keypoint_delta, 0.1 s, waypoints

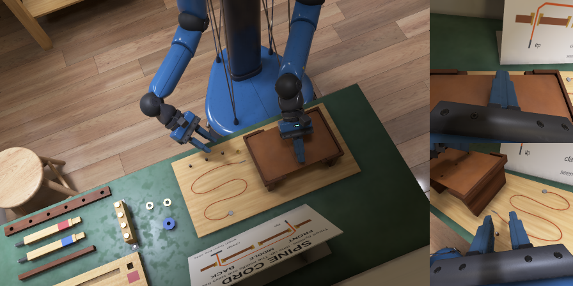R -148 1244 497, 73 56 -40, -48 0 -88, 28. L 136 1234 440, 15 59 -79, -98 0 -19, 0. Base. Camera 1375, -10 92 37, 99 10 0

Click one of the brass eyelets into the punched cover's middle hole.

R500500500 L500501500 B500500500
